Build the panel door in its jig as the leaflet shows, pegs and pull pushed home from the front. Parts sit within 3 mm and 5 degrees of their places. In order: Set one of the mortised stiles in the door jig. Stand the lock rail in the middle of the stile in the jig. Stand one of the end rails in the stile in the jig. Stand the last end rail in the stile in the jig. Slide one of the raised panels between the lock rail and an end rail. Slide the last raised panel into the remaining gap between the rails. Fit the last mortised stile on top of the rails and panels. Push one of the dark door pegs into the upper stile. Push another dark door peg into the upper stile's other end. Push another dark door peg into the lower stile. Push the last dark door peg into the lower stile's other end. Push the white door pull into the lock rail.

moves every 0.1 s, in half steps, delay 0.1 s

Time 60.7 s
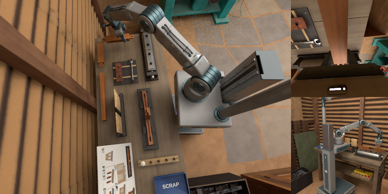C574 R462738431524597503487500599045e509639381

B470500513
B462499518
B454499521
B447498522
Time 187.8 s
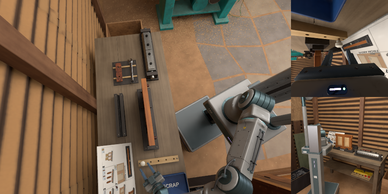C574 R501751213448554566422500438044e584660212

R481522524
R481528524
R490526514
R498524506
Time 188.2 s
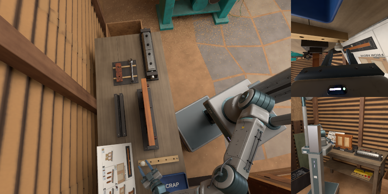C574 R498755216448554566421500438044e582663213

R499518502
R500510500
hold
hold
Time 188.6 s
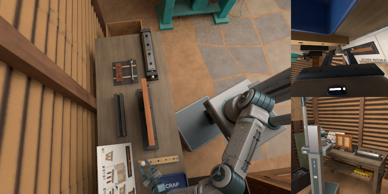C574 R498758217448554566421500438044e581666213

R500500500498500499460
R500500500498500499460
R500500500500500500463
hold
hold
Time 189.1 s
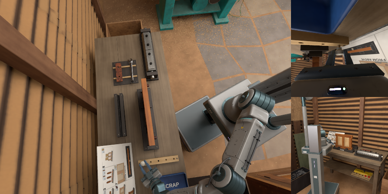C574 R498758217448555566421500438027e581665214

hold
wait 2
R500470500
R499440502499500502500
R509428506494504513500
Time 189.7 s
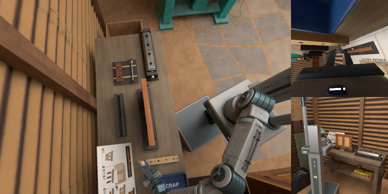C574 R498756217448555566421500438027e582664213

R519438514489508524500
R533450524487510532500
R545460533489512534500
R555468542489514534500
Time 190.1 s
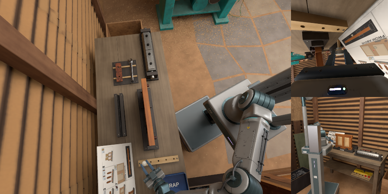C574 R501743219443551565420485442027e590652212

R558474547489516534500
R560478554489516534500
R559480556489514534500e579500476
R559482558489514534500e579510476
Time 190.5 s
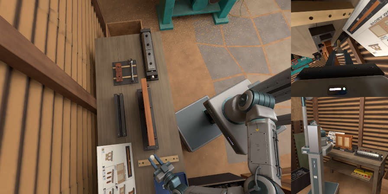C574 R513738229439542567421460453027e604647207

R556486561489512534500
R551488564489512534500
R546490567487510534500
R539492569487510534500
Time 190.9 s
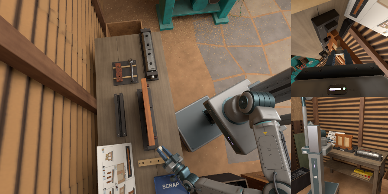C574 R524735242435533569430438464027e621650202

R532492571486508536500
R522492572486508536500
R515492575486506536500
R506492576486506536500
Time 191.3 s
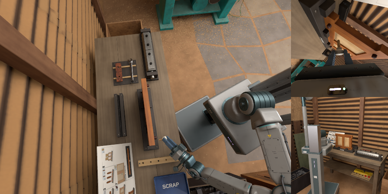C574 R531733256432524570446419475027e633660199

R498492576486506536500
R490492576484506535500
R483492578487506534500
R479490577487506534500
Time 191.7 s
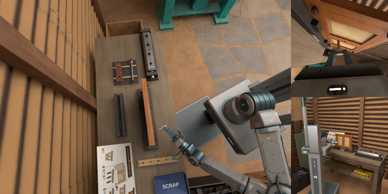C574 R530731274431512571471405488027e639683199

R475490576487508534500
R473492567487508532500
R476494558491506526500
R484496537495504517500
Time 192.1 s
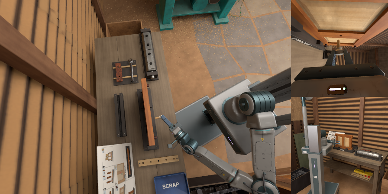C574 R525729289433503574493400498027e633700201

R492496523497502510500
R495498509499502504500
R499500504
hold
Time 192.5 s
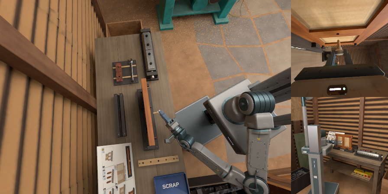C574 R523728293434500575500400500027e631703202

hold
hold
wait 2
R495500496498500501509
R489502495497498503500
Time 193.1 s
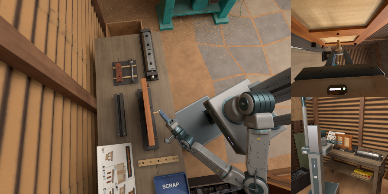C574 R523729293434500575500400500027e631703202

R485502496
R484500498
R484500498500500500509
R485500496
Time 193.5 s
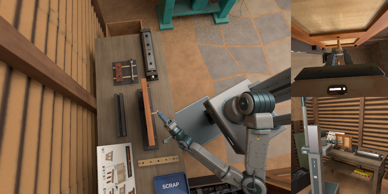C574 R520729292433500575501400501028e629703202

R482500497
R480500499
R476500498
R476498496
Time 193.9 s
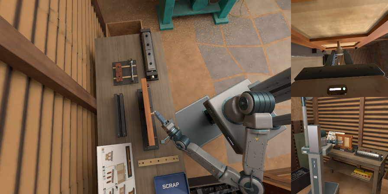C574 R516729291434500575501400501028e626703202

R478500496
R482500497
R490500499
hold
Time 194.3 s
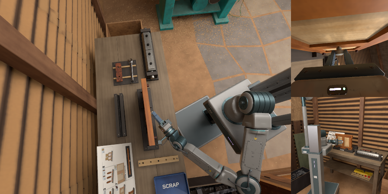C574 R512729291434500575501400501028e622702203

hold
R500500500498500499512
hold
hold
hold
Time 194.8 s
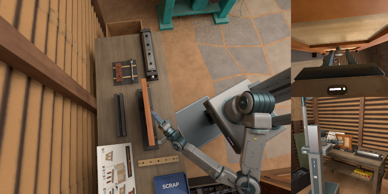C574 R512729291433501575501400502040e621702202

R504500501
R522500504
R540500507
R534498505
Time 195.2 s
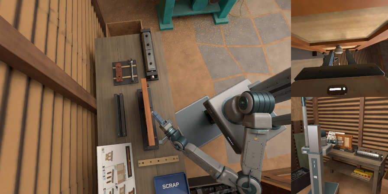C574 R514729291433501575501400502040e623702202

R516500502
hold
hold
R500500500500500500467
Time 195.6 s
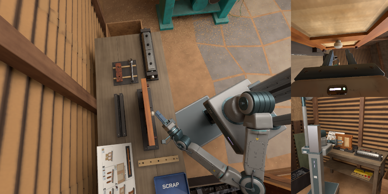C574 R518729292433501575501400502040e627703202

hold
hold
hold
R498500499
R490500499
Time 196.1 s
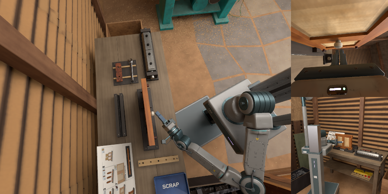C574 R518729292433501575501400502003e627703202

R484498498
R488498499
hold
R504500501
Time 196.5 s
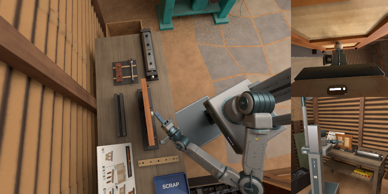C574 R515729291433501575501400502003e625702202

R506502502
R506500502
hold
hold
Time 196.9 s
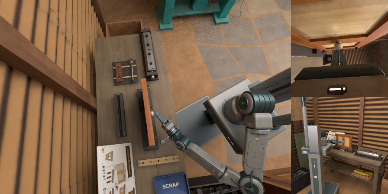C574 R516729291433501575501400502003e626702202

hold
R534498505500500500540
R568492510500500500540
R590482512500500500540
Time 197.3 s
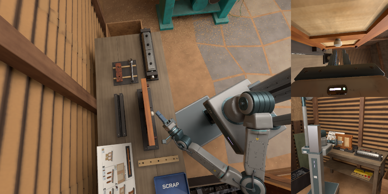C574 R523728292433501575501400502043e632702202

R590474512500500500517
R582474512
R570478511
R540486507
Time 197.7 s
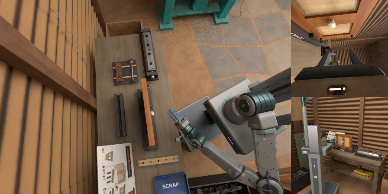C574 R538724294433501574501400502060e645700202

hold
R500500500
hold
hold
